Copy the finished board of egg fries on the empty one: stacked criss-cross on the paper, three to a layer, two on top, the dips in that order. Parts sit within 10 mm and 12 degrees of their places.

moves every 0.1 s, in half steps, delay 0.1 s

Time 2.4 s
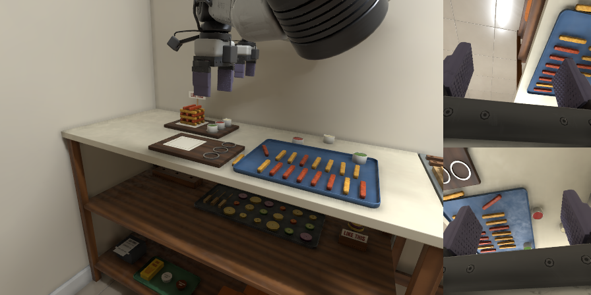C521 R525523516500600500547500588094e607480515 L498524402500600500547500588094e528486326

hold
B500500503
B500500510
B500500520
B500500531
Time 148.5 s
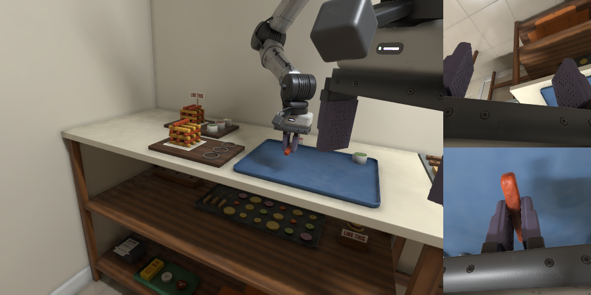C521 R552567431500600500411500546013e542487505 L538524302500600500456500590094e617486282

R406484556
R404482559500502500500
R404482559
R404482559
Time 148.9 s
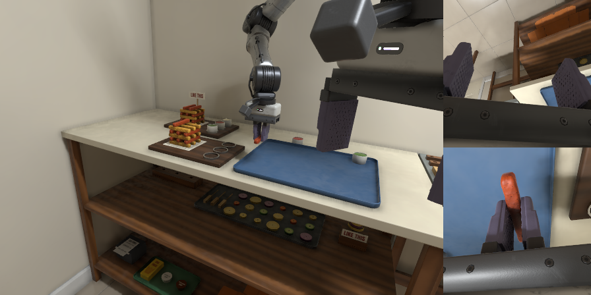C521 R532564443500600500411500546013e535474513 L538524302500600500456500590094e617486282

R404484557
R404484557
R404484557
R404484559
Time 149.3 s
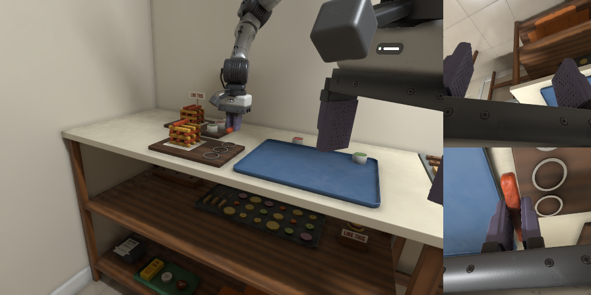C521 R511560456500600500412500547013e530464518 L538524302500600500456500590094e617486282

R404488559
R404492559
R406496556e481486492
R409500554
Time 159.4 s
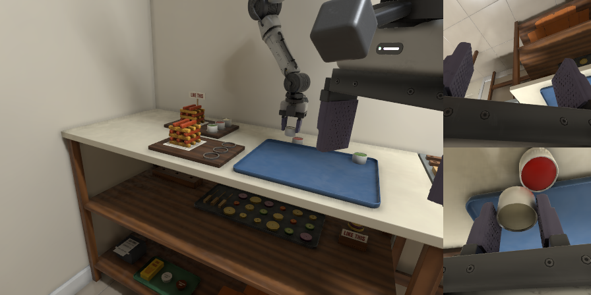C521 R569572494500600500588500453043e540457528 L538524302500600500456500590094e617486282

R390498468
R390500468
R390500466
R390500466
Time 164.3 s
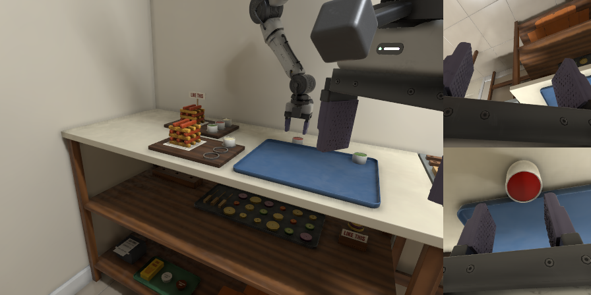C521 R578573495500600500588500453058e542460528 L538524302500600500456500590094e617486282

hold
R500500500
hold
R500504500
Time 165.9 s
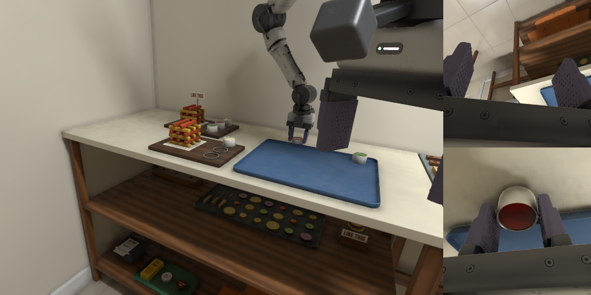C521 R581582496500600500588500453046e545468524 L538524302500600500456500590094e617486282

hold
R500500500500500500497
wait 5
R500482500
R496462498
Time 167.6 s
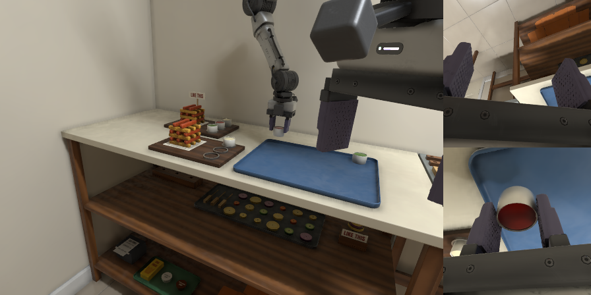C521 R556569485500600500588500453043e534455526 L538524302500600500456500590094e617486282

R405490458
R405492458
R403494458
R403496458e460500466
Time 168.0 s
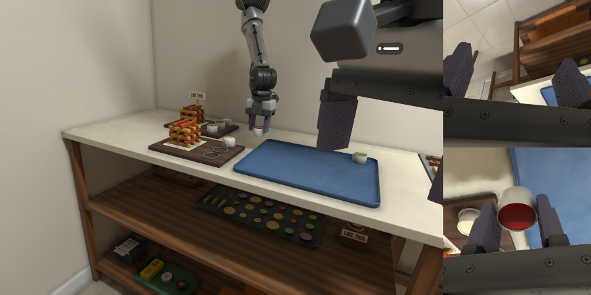C521 R535567476500600500588500453043e528454522 L538524302500600500456500590094e617486282

R403498456
R403502456
R411514461
R422524466
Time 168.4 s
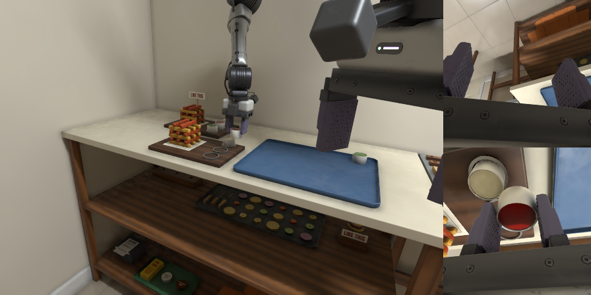C521 R514567467500600500588500453043e519454514 L538524302500600500456500590094e617486282

R451534479
R481538492
R500526502
R502508502
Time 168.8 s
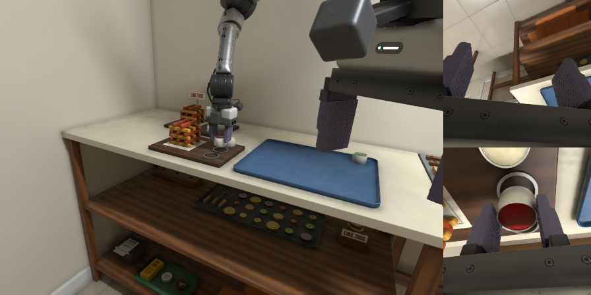C521 R503574462500600500588500453043e515459506 L538524302500600500456500590094e617486282

hold
hold
R500506500
R500512500
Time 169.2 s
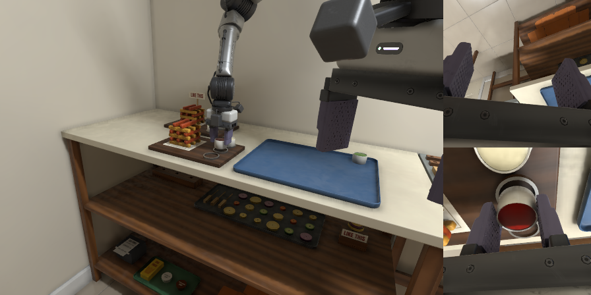C521 R503575462500600500588500453043e515460505 L538524302500600500456500590094e617486282

R500514500
R500512500
R500508500
R500506500
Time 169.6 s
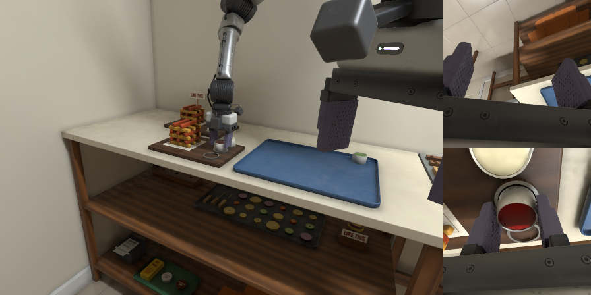C521 R503577462500600500588500453043e515462504 L538524302500600500456500590094e617486282

hold
hold
hold
R500500500500500500510
hold
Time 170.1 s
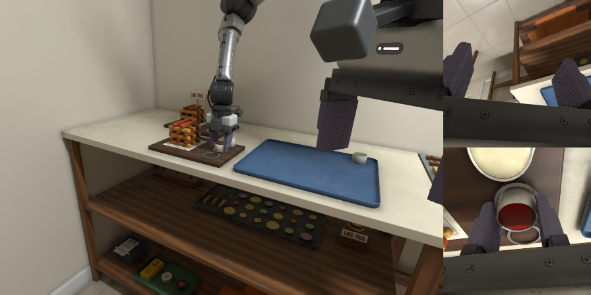C521 R503578462500600500588500453043e515463503 L538524302500600500456500590094e617486282

hold
hold
hold
hold
R500480500
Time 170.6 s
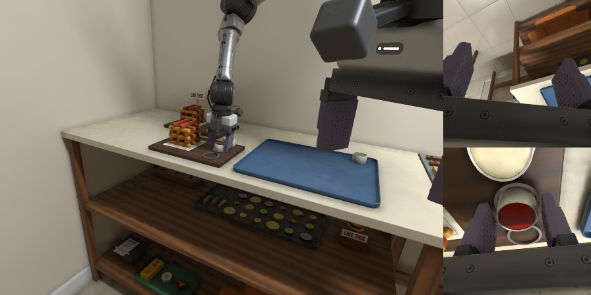C521 R503578462500600500588500453053e515463503 L538524302500600500456500590094e617486282

R506460499500500500505
R534452498
R568458497
R594476494
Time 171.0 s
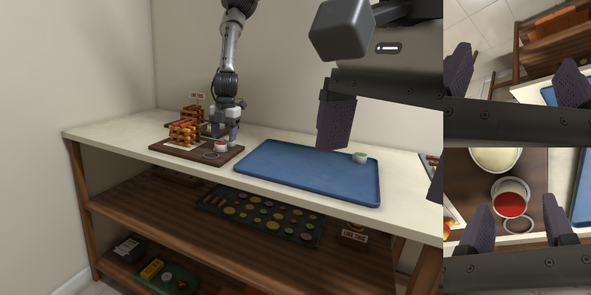C521 R508570461500600500588500453058e516458508 L538524302500600500456500590094e617486282

R606494495
R610504492
R612506492
R610506492
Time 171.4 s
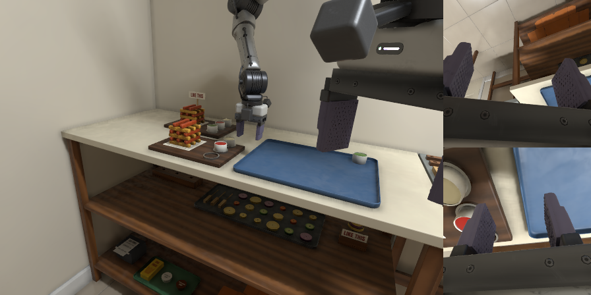C521 R530569460500600500588500453058e521460512 L538524302500600500456500590094e617486282

R610506492
R610506494
R610504494
R612504492
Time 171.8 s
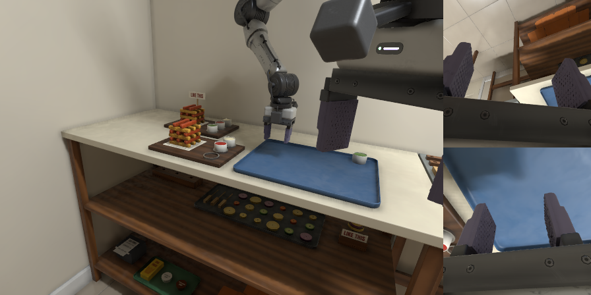C521 R554570459500600500588500453058e528467513 L538524302500600500456500590094e617486282

R610504492
R610506492
R610506494
R612506494
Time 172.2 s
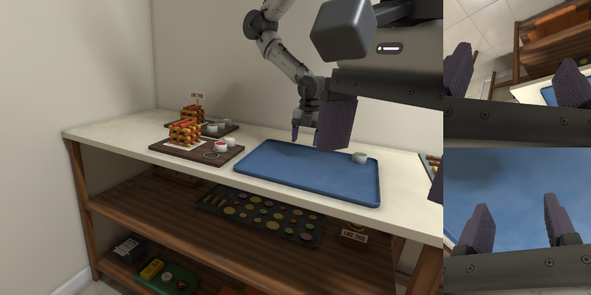C521 R578571457500600500588500453058e536477512 L538524302500600500456500590094e617486282

R612504494
R610504492
R608504492
R608504492
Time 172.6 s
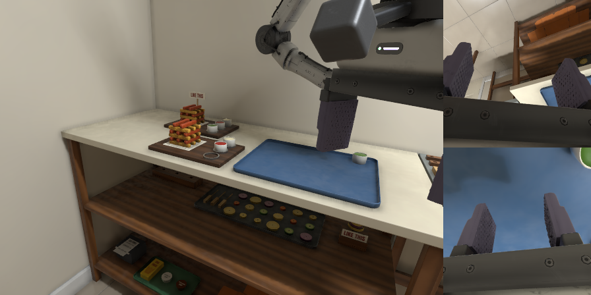C521 R601572456500600500588500453058e548488508 L538524302500600500456500590094e617486282

R602504495
R582504495
R556502496
R526502499
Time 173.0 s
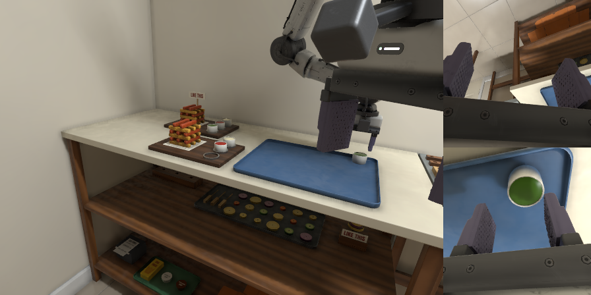C521 R621573455500600500588500453058e562496504 L538524302500600500456500590094e617486282

R508500499
hold
R500500500
R500506500
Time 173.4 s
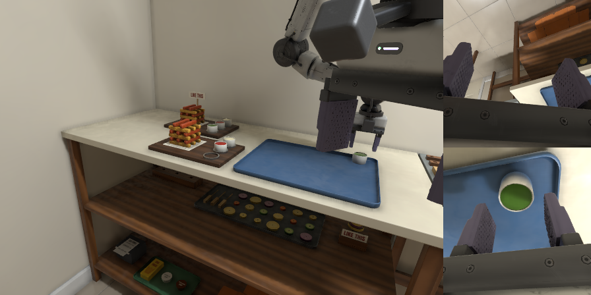C521 R623573454500600500588500453058e565497503 L538524302500600500456500590094e617486282

R498532502
R498556502500500500497
R500548500
R502524498
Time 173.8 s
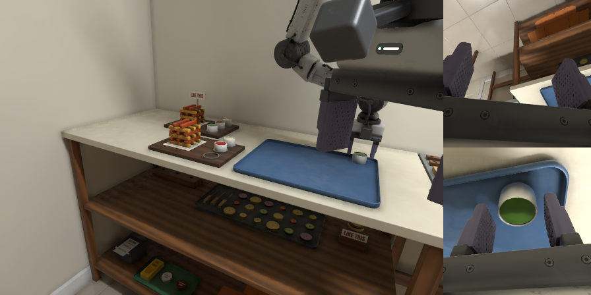C521 R623581455500600500588500453058e566498501 L538524302500600500456500590094e617486282

R500508500
hold
R500500500500500500497
hold
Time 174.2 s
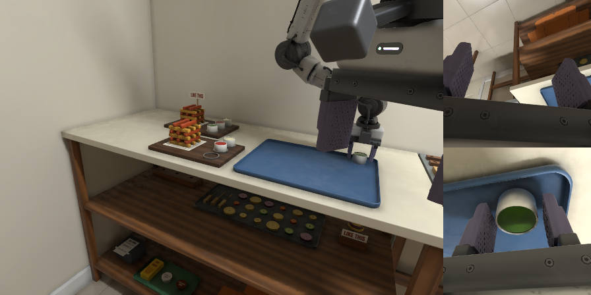C521 R623583455500600500588500453052e566499500 L538524302500600500456500590094e617486282

R500500500500500500497
R500500500
R500500500500500500497
hold
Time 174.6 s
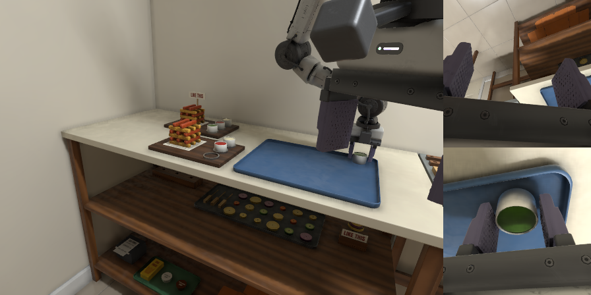C521 R623583455500600500588500453046e566499500 L538524302500600500456500590094e617486282

R500500500500500500497
hold
R500500500500500500497
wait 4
R500480500
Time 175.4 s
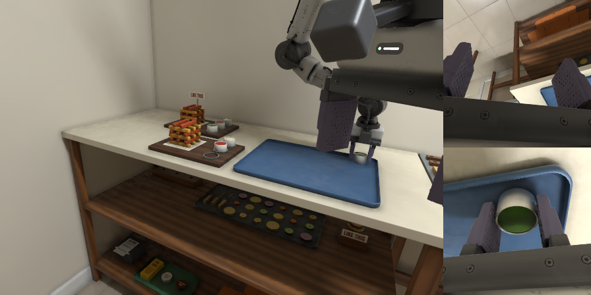C521 R623583455500600500588500453043e566499500 L538524302500600500456500590094e617486282

R494460501
R462452500
R427456496
R399472495
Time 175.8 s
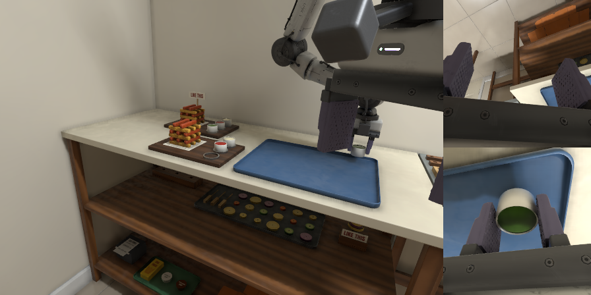C521 R618575454500600500588500453043e563497503 L539524302500600500456500590094e617486282

R393486495
R391494494
R388494492
R389494494
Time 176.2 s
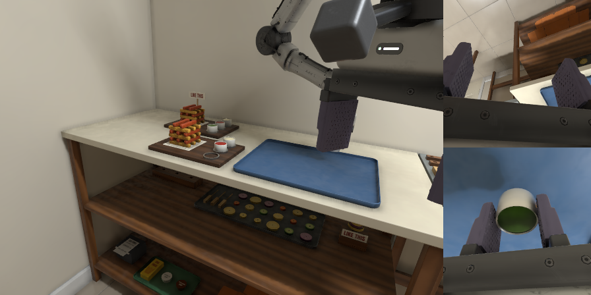C521 R595571453500600500588500453043e549489507 L538524302500600500456500590094e617486282

R389494496
R389496494
R389496494
R389494494
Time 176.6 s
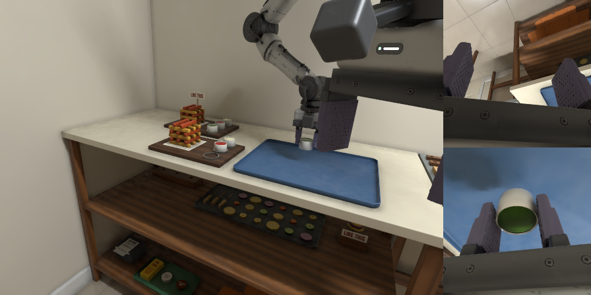C521 R571570452500600500588500453043e536480509 L538524302500600500456500590094e617486282

R389494494
R389494494e453460495
R391494494
R389494494
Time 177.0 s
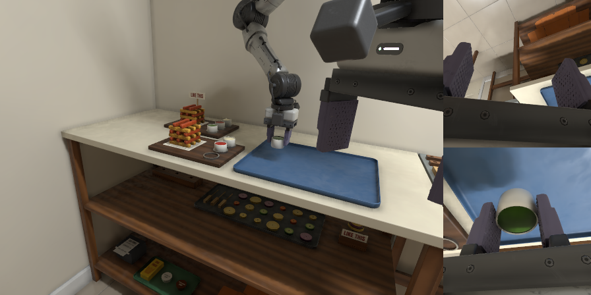C521 R548569450500600500588500453043e526471509 L538524302500600500456500590094e617486282

R389494494
R389494496
R389494494
R389498494
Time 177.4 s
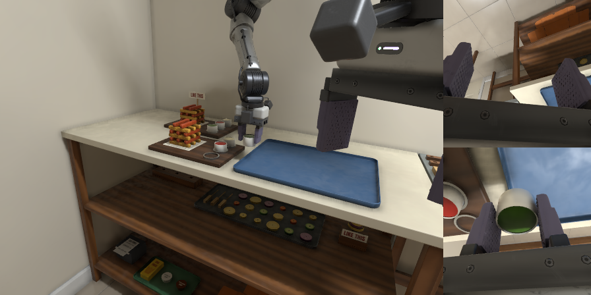C521 R524568449500600500588500453043e519464507 L538524302500600500456500590094e617486282

R391502494
R397512495
R407522496
R441534496
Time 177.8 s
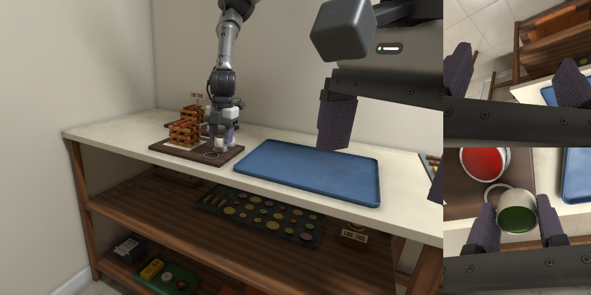C521 R501570448500600500588500453043e513461501 L538524302500600500456500590094e617486282

R478540498
R500528500
R502510500
hold
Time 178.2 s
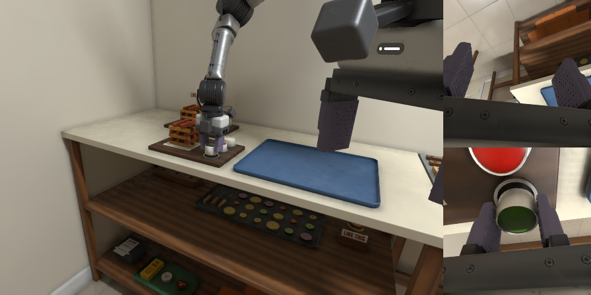C521 R496576447500600500588500453043e511465496 L538524302500600500456500590094e617486282

hold
R502506500
R500512502
R500514500
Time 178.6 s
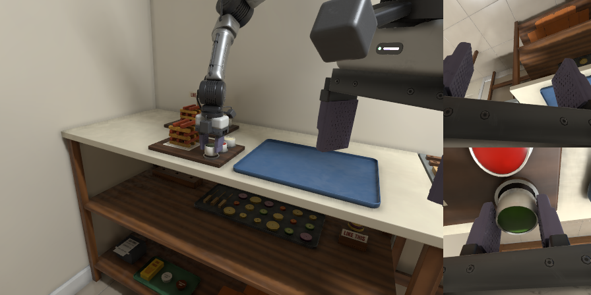C521 R496577448500600500588500453043e511466495 L538524302500600500456500590094e617486282

R502510500
R500508500
R500506502
hold
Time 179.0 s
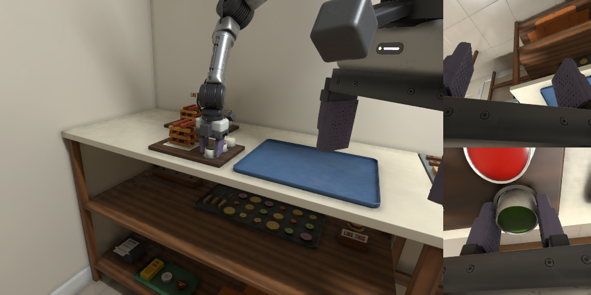C521 R496579448500600500588500453043e512467494 L538524302500600500456500590094e617486282

hold
hold
R498500498500500500510
hold
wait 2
